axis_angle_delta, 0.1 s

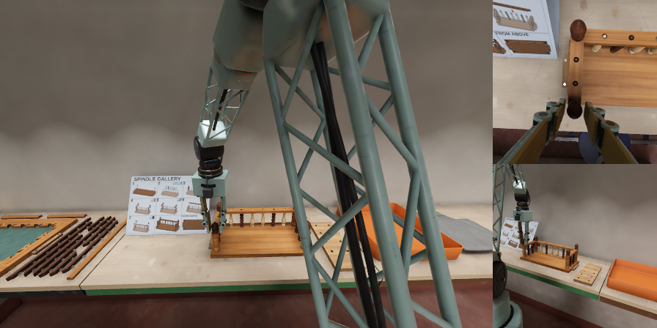R 633 100 1004, 0 0 -100, -42 -91 0, 40. Base. Head -21 20. Camera 67 177 1482, 88 -34 -34, -36 -93 0

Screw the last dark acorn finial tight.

position: 0.0 0.0 0.0; rotation: 0.00 0.00 1.00 20.0
